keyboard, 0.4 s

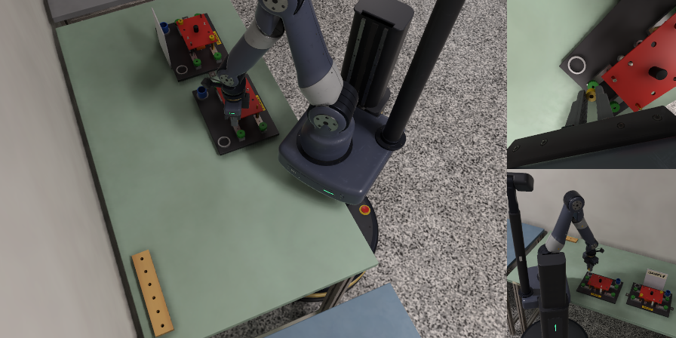R -64 1199 863, -1 100 0, 7 1 100, 16. Base. Camera 2134, 0 87 50, 100 1 0

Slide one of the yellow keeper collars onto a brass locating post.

> d57 r1 w59 e3 x4
